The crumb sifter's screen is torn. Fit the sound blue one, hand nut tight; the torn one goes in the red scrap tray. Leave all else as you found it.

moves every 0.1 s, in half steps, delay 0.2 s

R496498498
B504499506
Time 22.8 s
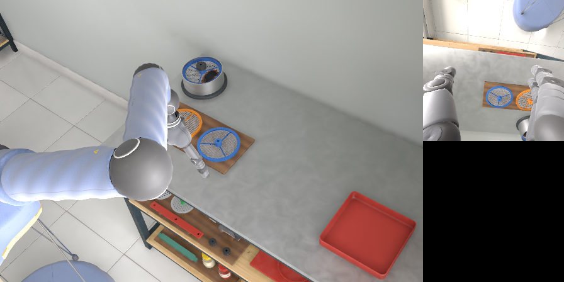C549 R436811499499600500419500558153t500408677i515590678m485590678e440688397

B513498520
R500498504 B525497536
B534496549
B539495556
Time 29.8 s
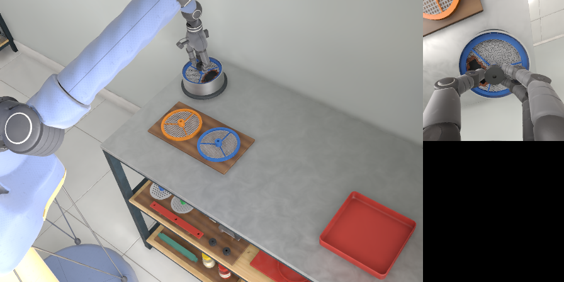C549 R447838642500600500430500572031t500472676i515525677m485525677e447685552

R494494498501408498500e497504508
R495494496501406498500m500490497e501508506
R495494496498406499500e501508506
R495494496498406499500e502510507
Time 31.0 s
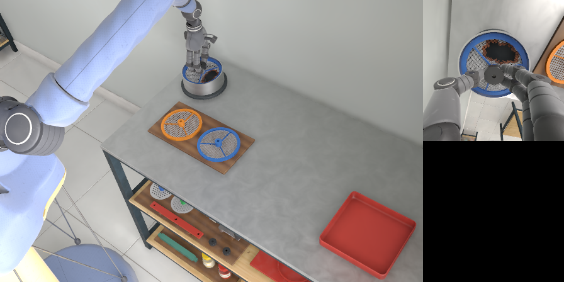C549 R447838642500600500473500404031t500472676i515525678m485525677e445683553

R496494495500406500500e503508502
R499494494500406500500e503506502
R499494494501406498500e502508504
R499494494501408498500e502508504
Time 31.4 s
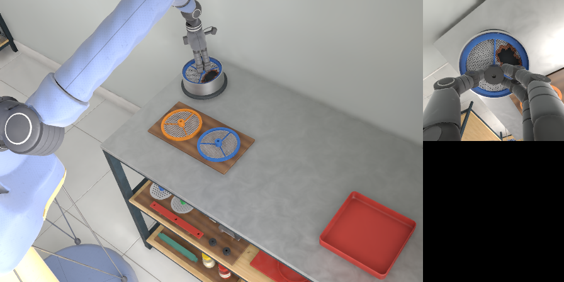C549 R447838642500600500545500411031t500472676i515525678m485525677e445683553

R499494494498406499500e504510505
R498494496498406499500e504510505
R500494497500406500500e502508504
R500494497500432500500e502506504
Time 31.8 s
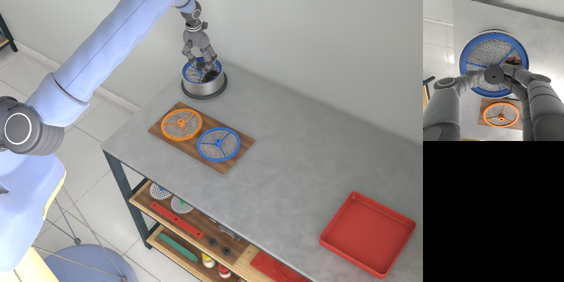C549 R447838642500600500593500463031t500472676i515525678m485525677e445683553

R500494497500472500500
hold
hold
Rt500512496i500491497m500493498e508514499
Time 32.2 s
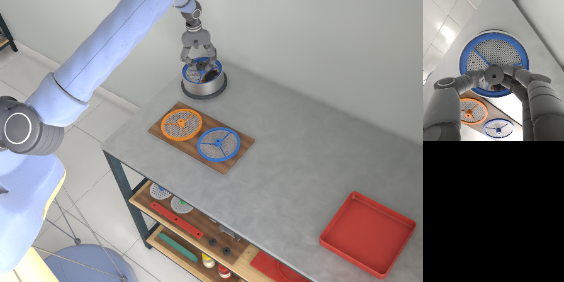C549 R447838642499600500600501503031t500472676i515525678m485525677e445683553

R500494497501504498500t500503499i500497499m500498499e514520495
R500494497501510498500t500499500i500501500m500501500e512518497
R500494497500520500500t500498500i500503500m500502500
R497496498500552500500t500498500i500504500m500503500
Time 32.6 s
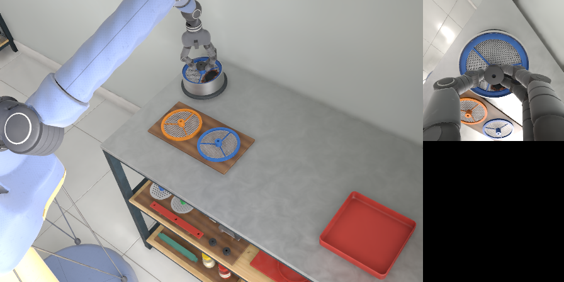C549 R447838642500600501600500500034t500470677i515526678m485526677e447685551

R497498498500584500500t500497500i500505500m500505500e525536494
R498498499499596502500t500495499i500506500m500507500
R498498499500598500500t500496499e526542492
R497498500500598500500t500498500
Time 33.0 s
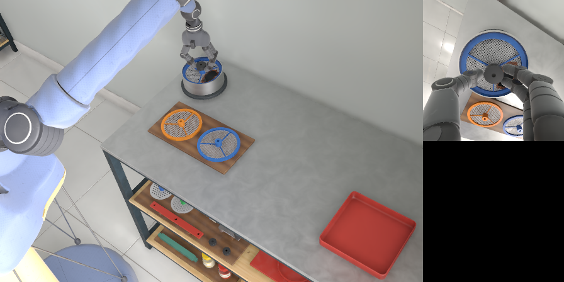C549 R447837641499600500585501447043t500466676i515531678m485531677e452690549

R496496499500598500500
R497494500500598500500i500501500e521538496
R496498499500598500500
R498498499500598500500
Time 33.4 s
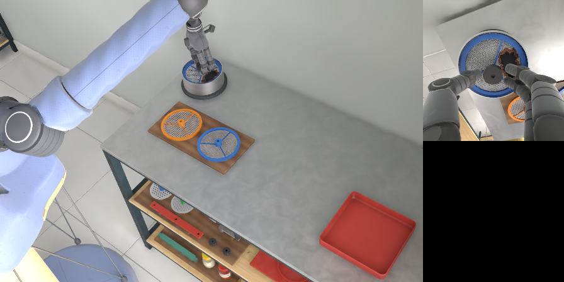C549 R447837642500600500534500406048t500464676i515534678m485534678e457697546

R497498500500598500500e516536495
R497496498500598500500
R497496498500596500500
R496496499500594500500e514534498
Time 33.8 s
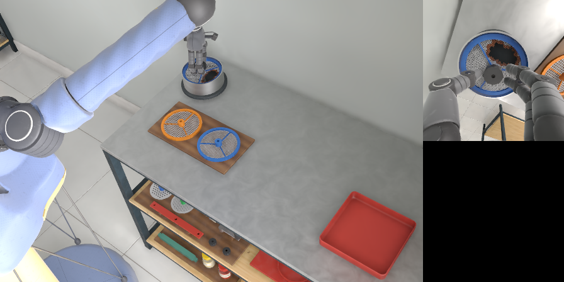C549 R447838642500600500459500409048t500464676i515534678m485534678e461703544

R497498500500594500500
R498498499500594500500
R497496500500594500500e510532500
R496496499500592500500
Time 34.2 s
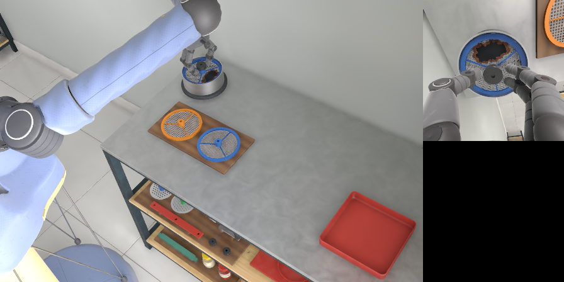C549 R447837641500600500405500469048t500464676i515534678m485534678e463709543

R497498498502594501500
R498496499502594501500e503510500
R498498499499592502500
R496496499499594502500e498502506
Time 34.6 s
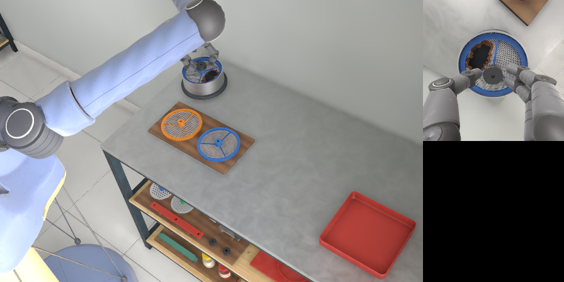C549 R447837641500600500405500532048t500464676i515534678m485534678e465713541

R497498498500594500500
R498496499500594500500e499504504
R498498499500594500500
R497496500500592500500e499504504
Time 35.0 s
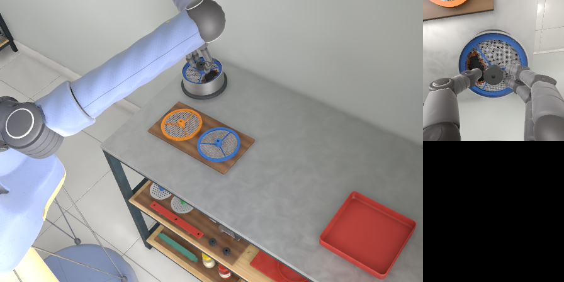C549 R447838641500600500459500591048t500464676i515534678m485534678e465713542

R497498498500592500500e499500502
R496494499502594501500
R497496498500590500500e502506501
R498498499500558500500
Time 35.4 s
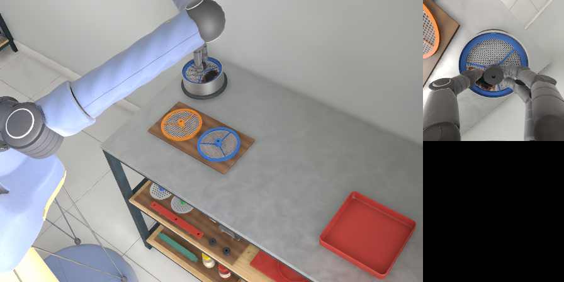C549 R447838642500600500521500598048t500464676i515534678m485534678e465713542

R497496500
R498496499500502500500
R498496499
Rt500503500i500497500m500498500
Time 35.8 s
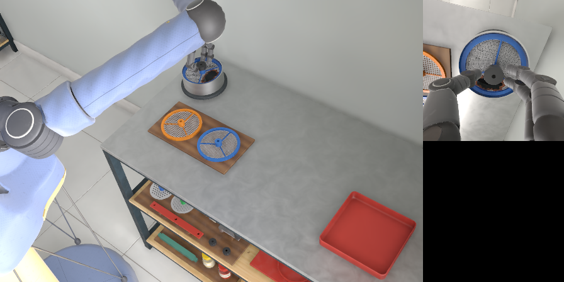C549 R447838641500600500553500585048t500464676i515534678m485534678e465713542

Rt500510500i500490500m500491500e496496505
R497496498500498500500t500506499i500496500m500496500e492486507
Rt500501500m500499500
R500496500501496498500i500496500m500496500
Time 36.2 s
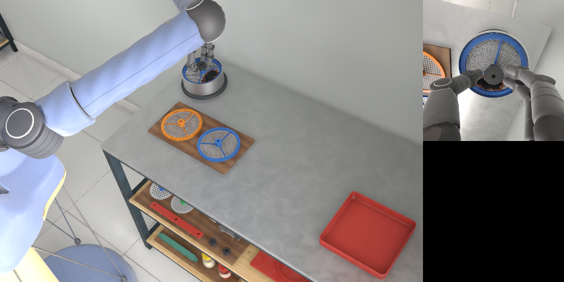C549 R447838641500600500553500585036t500470676i515528678m485529678e464711542

R500496500501492498500t500510497i500492498m500493498
R498496499500488500500t500522493i500484496m500485496
R497496498500458500500t500530488i500479492m500480493
R498496499500424500500t500527489i500481493m500482494
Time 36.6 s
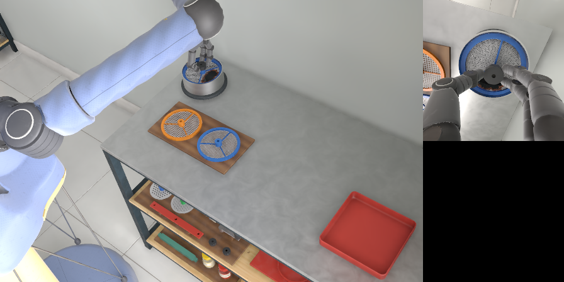C549 R447838641500600500549500587033t500471676i515526677m485525677e464710542

R497496500500408500500t500526490i500481493e489484512
R497494500501406498500t500524491i500482494m500484495
R497494500501406498500t500523491
R497494500498404499500t500522492i500483495m500485496e485482516
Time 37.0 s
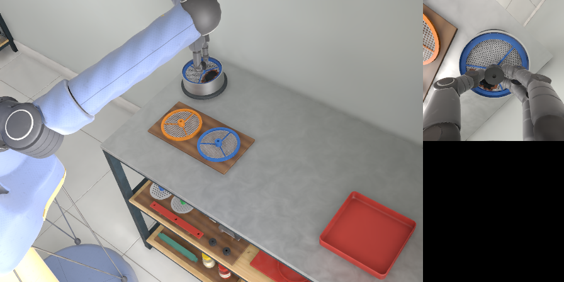C549 R447838641500600500485500599030t500473676i515525677m485525677e462705543

R496494499498404499500i500484495
R496494499500404500500t500521493
R497494498501402498500t500520493i500485495m500486496
R495496496501400498500m500487496
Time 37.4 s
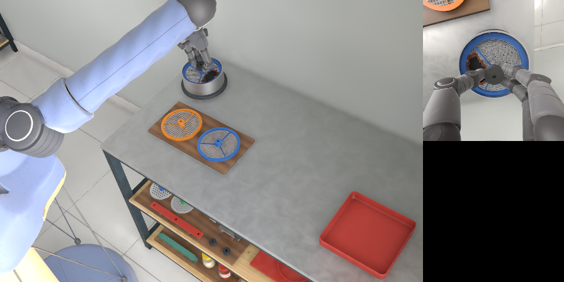C549 R447838642500600500428500569030t500472676i515525677m485525677e458699545

R495496496498400499500t500519494i500486496e480478517
R497494498498402499500m500488496
R495494496500402500500t500518493i500487496
R496496495500402500500t500518494
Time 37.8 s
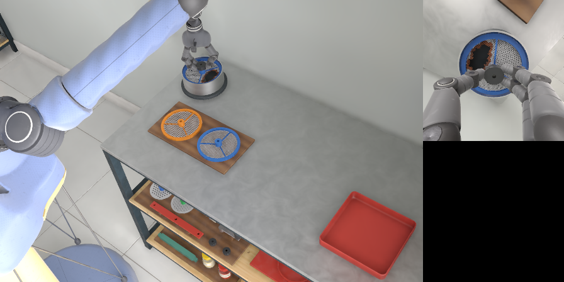C549 R447838642500600500400500500031t500472676i515525677m485525677e453692548

R496496495500402497500t500517494i500488496m500490497
R496496495500404497500e476478519
R496496495500406500500
R499496494500406500500i500489497e489492512
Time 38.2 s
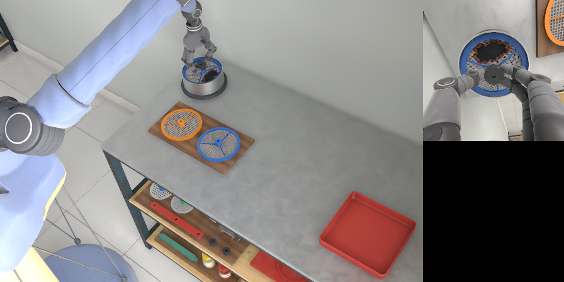C549 R447837642500600500428500431031t500472676i515525677m485525677e447685552

R499496494500406500500t500518494e498504506
R499496494500406500500e502508504
R499496494500406497500e502508504
R499496494500406497500e504510505
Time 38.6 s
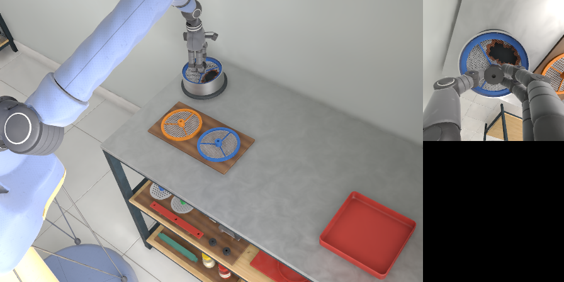C549 R447837642499600500493500400031t500472676i515525677m485525677e445683553

R499496494500406500500e503508502
R499496494500406500500e503508502
R499496494501406498500e503508502
R501496496500408500500e502508504
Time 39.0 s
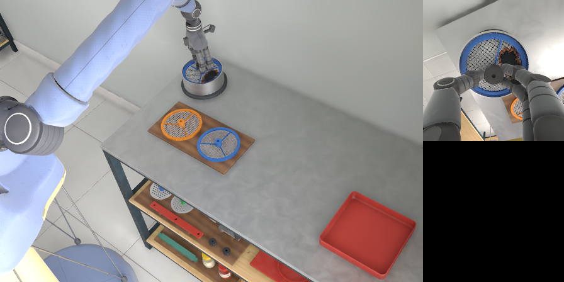C549 R447837642500600500562500421031t500471676i515525678m485524677e445683553

R501496496498406499500e504510505
R500496497500408497500e504510505
R500496497500436500500
R501496496500474500500t500517494m500491497
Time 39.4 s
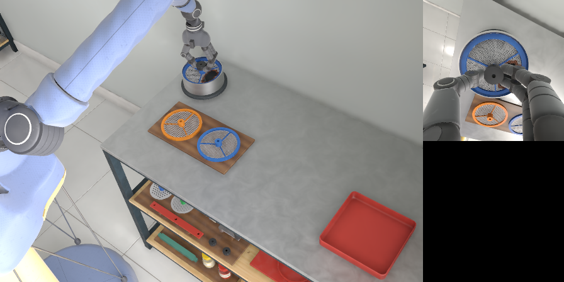C549 R447837642500600500600500491031t500472676i515525678m485525677e445683553

hold
R500496497
R498496499500500500500
hold
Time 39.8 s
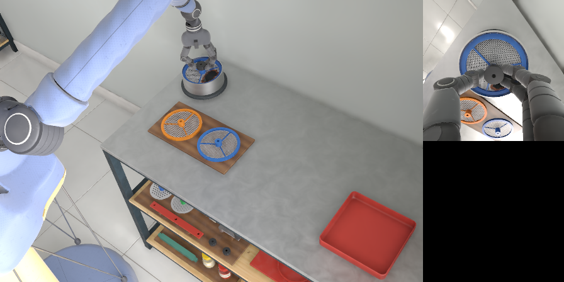C549 R447837642500600500600500503031t500472676i515525678m485525677e445682553

hold
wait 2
R498496499500500500500
hold
hold
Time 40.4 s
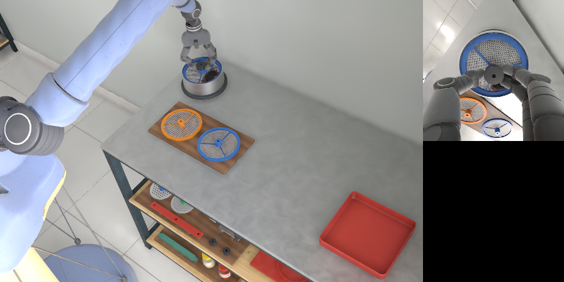C549 R447837642500600500600500504031t500472676i515525678m485525677e445682553

hold
R498496499500504500500t500510497i500493498m500494498
R498496499500506500500t500502500i500499500m500499500e510516500
R498496499500510500500t500499500i500501500m500501500e516522495
R498496499500520500500t500498500i500502500m500502500e519526494
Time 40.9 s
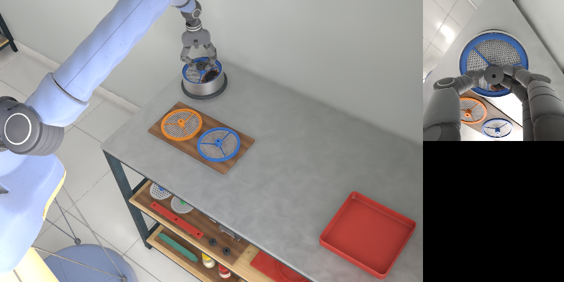C549 R447837642500600500600500502032t500471677i515526678m485525677e445683553

R498496499500552500500t500497500i500504500m500504500
R498496499500584500500t500495500i500507500m500507500e527536490
R497498500500596500500t500494499i500507500
R497498500500598500500t500497499e527542490
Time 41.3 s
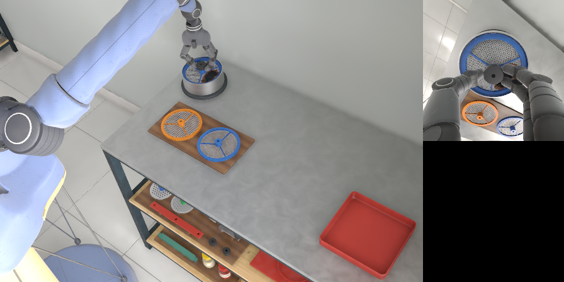C549 R447837642500600500593500464041t500467677i515530678m485530677e450688550

R498496499500598500500t500499500i500502500m500502500
R497498498500598500500
R496496499500598500500e521538496
R496498499500598500500
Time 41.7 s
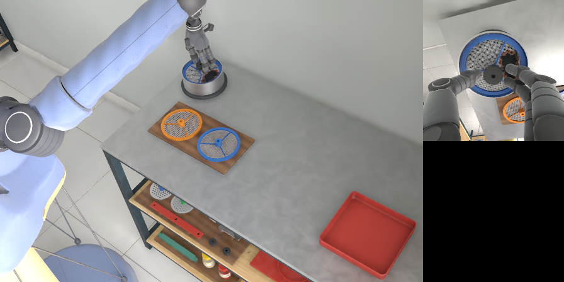C549 R447837642500600500534500406048t500463677i515534678m485534678e455695547

R498498499500598500500
R497498500500598500500e517538498
R498496499500598500500
R497496498500596500500
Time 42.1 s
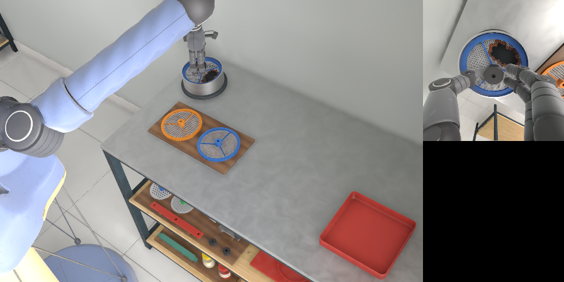C549 R447837642500600500468500405048t500464677i515534678m485534678e460702545

R496496499500594500500e514536498
R497496500500594500500
R498500499499594502500
R497496500500592500500
